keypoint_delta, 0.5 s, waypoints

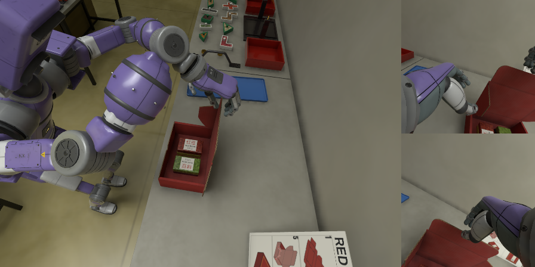R 86 416 371, 16 99 3, 97 -16 -18, 16, tips 15 30 124, 20 60 125, 5 61 125, -13 61 121. L 40 520 535, 22 62 -75, -97 4 -25, 52, tips 15 -13 124, 21 -80 126, 4 -81 125, -13 -79 122. Base. Camera 1528, 5 83 55, 100 -6 0

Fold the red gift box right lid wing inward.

R486507367450485598550490546t500473500i501530500m499529500r500527501 L518431435523556567489540547t500492500i500511500m500510500r500511500 B500500500
